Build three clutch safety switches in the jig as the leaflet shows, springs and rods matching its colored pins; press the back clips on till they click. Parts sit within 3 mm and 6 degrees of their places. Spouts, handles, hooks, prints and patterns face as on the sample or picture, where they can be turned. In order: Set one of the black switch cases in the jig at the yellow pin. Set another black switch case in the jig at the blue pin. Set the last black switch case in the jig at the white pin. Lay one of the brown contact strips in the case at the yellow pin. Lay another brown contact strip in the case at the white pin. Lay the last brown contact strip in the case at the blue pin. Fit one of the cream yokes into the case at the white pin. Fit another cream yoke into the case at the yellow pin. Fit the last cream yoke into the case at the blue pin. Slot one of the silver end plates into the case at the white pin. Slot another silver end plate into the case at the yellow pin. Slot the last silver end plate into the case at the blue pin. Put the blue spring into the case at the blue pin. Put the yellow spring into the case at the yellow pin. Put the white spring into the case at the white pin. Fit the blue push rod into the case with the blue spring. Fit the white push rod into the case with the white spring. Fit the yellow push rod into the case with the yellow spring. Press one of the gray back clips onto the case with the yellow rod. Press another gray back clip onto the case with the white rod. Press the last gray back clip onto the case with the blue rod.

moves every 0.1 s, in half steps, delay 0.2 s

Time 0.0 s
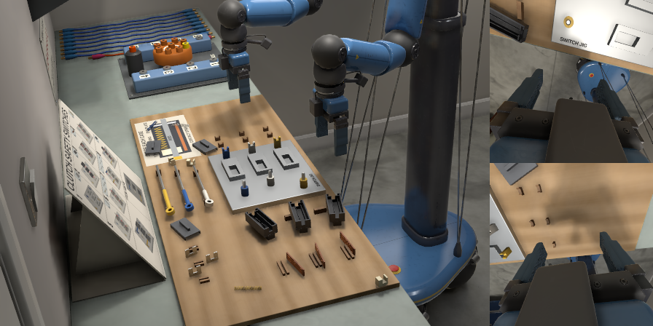C530 R479693681500600500469500595094e532645739 L534692600500600500469500595094e585657657

hold
B501503500
B505510499
B511520498
B516529496
B520538495
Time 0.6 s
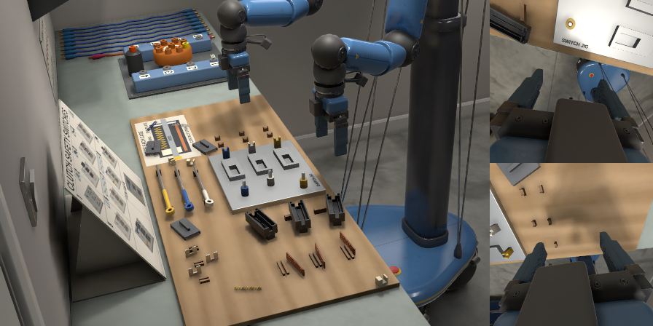C530 R478692678500600500469500595094e531645735 L533692596500600499469501595094e584657652

B524545495
B527551495
B529554494
B530556493
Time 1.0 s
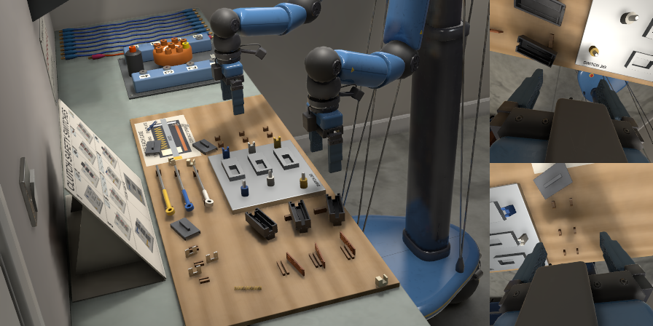C530 R473693657500600500470500596094e528645714 L527692575500600500470500595094e579657631

B530557493
B529556494
B528553494
B526549495
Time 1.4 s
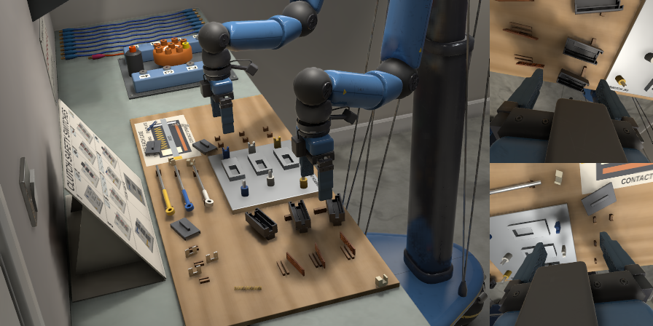C530 R467693631500600500472500596094e523645688 L519693548500600500472500596094e572657603

B523543495
B519535496
B515527497
B509518498
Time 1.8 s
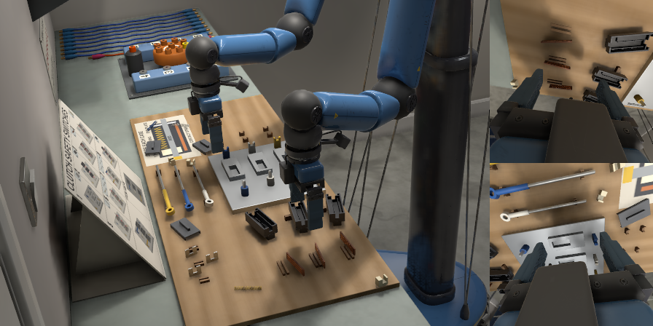C530 R461693609500600501474499597094e518645667 L511693525500600500474500597094e566657582

B504508499
hold
hold
hold
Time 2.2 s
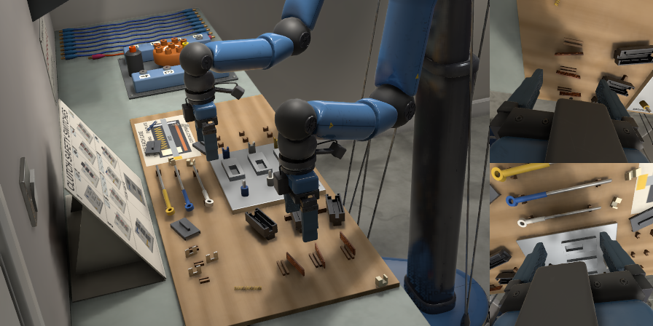C530 R460693606500600501474500597094e517645662 L510693522500600500474500597094e564657576

R500500500 L500500500
hold
hold
hold
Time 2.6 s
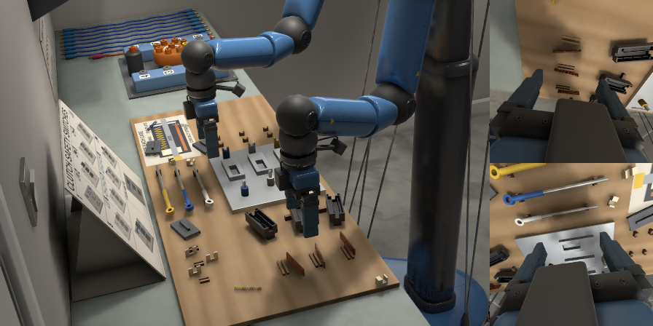C530 R460693607500600500474500597094e517645662 L511693523500600500474500597094e565657577

hold
hold
R501500502 L501500502
R500510500e500512500 L500510500e500512500
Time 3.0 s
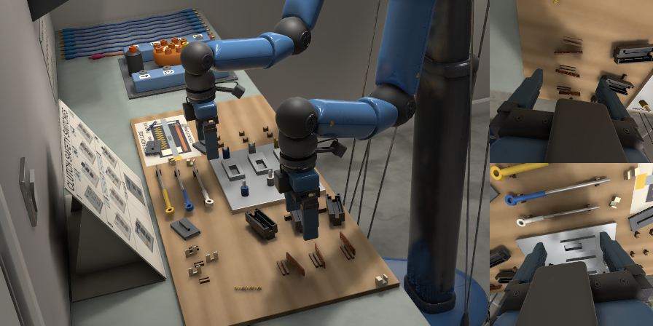C530 R460693607500600500474500597094e517645662 L511692522500600500474500597094e564657577

R499522498e500524500 L500522500e500524500
R500526500e500526500 L500526500e500526500
R500514500e500516500 L499514498e500514500
hold
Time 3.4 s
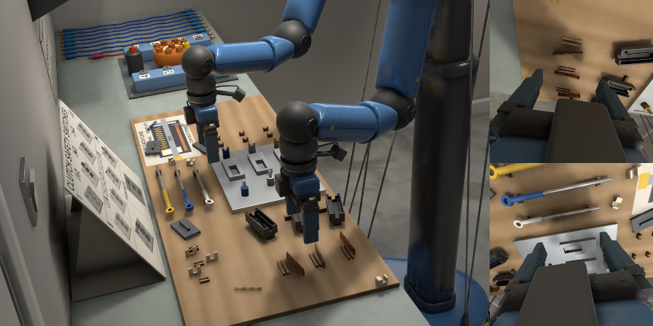C530 R460697607500600500474500597094e517649662 L511697523500600500474500597094e565661577

hold
hold
hold
R500494500 L500494500497500502460
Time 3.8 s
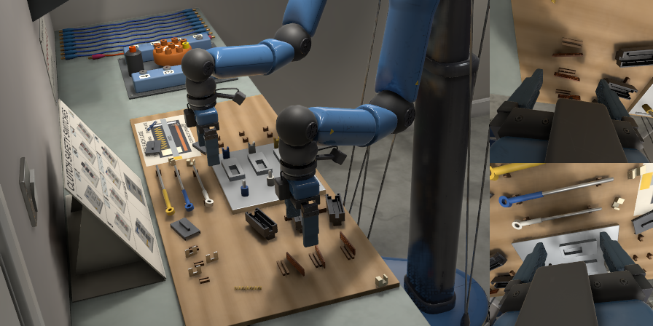C530 R460697607500600500474500597094e517650662 L511697522500600500474500597094e564662577

R499486505 L499488503494502506460
R494480522 L495484510494512506460
R490480546 L488484519496524505500
R481488577 L479494531497540502465
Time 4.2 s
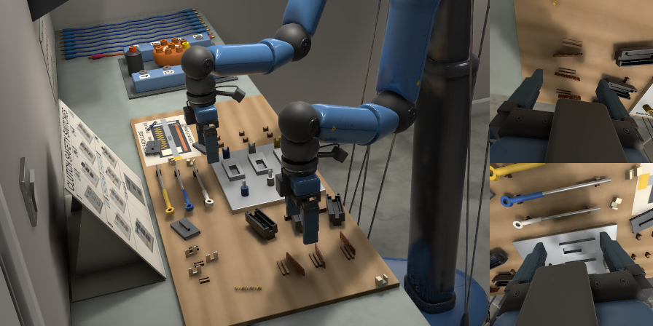C530 R459694610500600500474500597094e517650663 L510694524496600496480503598073e566662578

R472498601 L470504544499554498500
R469504616 L463512550501564495500
R468508622 L462520553502570492500
R467510624 L462522553503572493500
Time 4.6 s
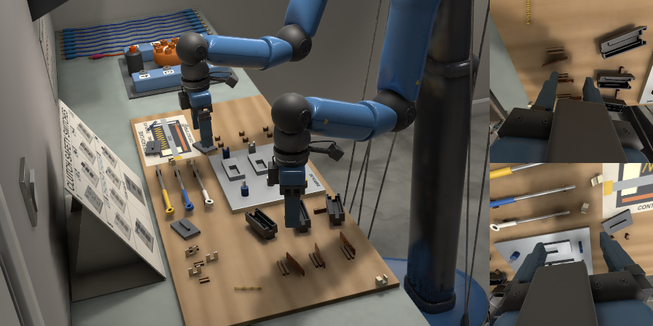C530 R454693633500600500474500597094e518655673 L503696533497600498523503597045e565663580

R467510624 L462522553504572495500
R470510621 L464522552503570498500
R471512615 L466524548500566500500
R475514594 L473522540500552500500
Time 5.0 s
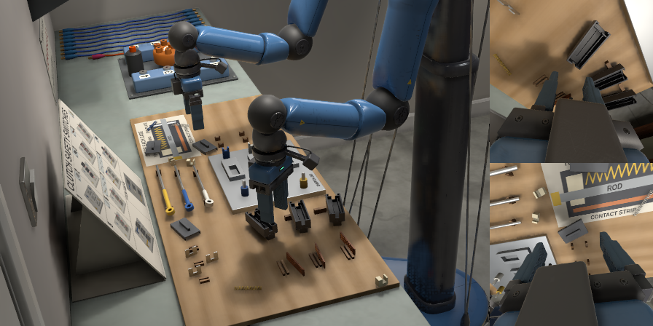C530 R447695657500600499474501597094e519658684 L495700544500600500566500575045e562662582

R481516570 L481522530500538500500
R489514539 L489518516501522502500
R496510516 L496512505501508502500
L498506501500502500500
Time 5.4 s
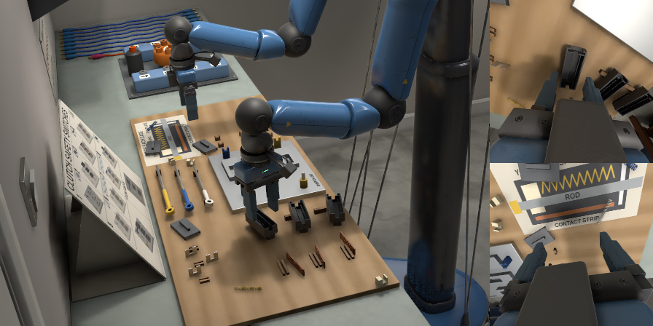C530 R443699673500600500474501597094e519658689 L491705551500600500586500552045e562662584

hold
R500500500
hold
hold
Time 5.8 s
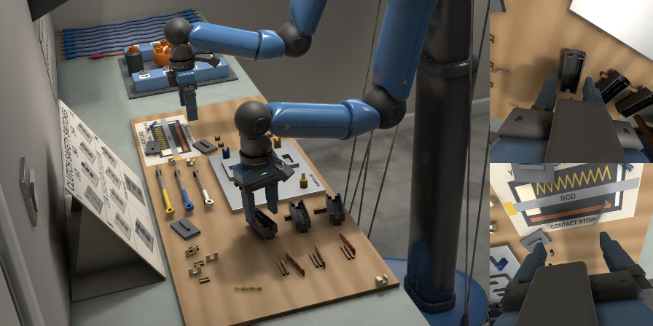C530 R443699673500600500474500597094e519658690 L490706551500600500586500551045e561662584

L502502499
L502504499
L500508500
L500514500
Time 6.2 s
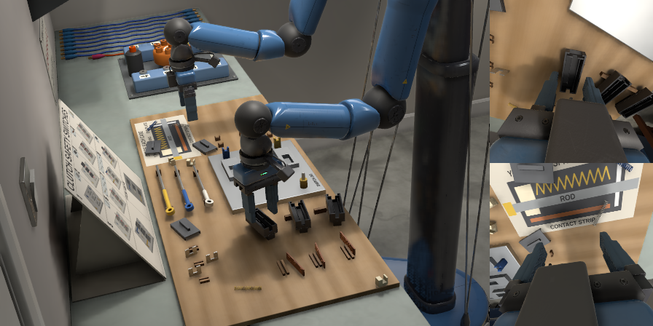C530 R443699673500600500474500597094e519658690 L490706551500600500586500551045e562662584

L500516500
L500516500
L500512500
L500506500501500502484
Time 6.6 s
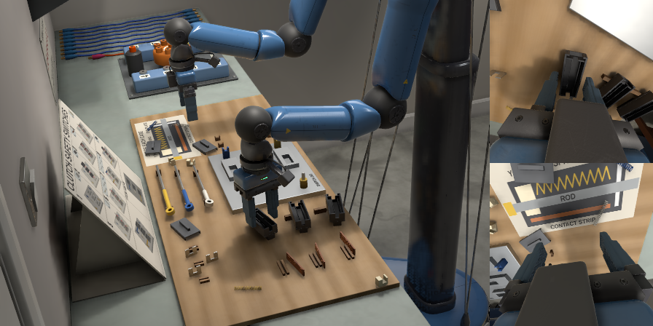C530 R443699673500600500474500597094e519658690 L490710551500600500586500551045e562662584

L500502500
hold
hold
hold
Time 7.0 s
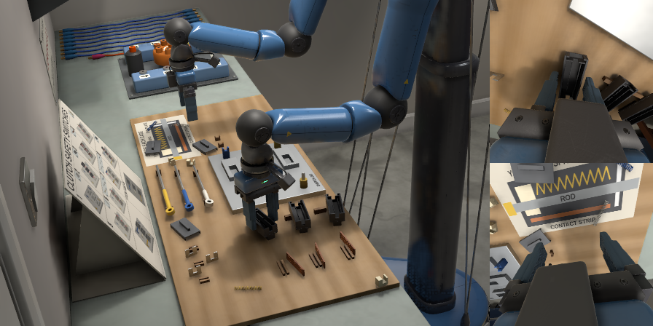C530 R443699673500600500474500597094e519658690 L490711551500600500586500551038e562662584

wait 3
L500496500
L500490500
L500482500
L500466500
